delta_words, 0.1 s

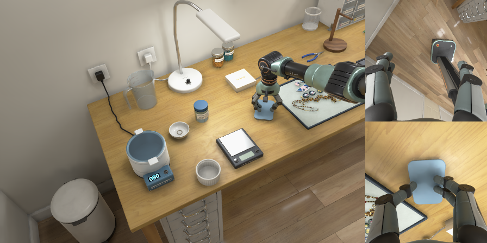R 240 947 906, -1 100 0, -97 0 26, 33, tips 0 -27 144, 12 23 145, -12 23 145. L -24 530 -50, 0 100 0, 35 0 94, 126, tips 0 75 145, 12 -74 147, -12 -74 147. Camera 978, -9 74 67, 99 12 0

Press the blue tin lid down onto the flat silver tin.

R down 4 near 1 close 13t500512498i500494499m500494499 L right 0
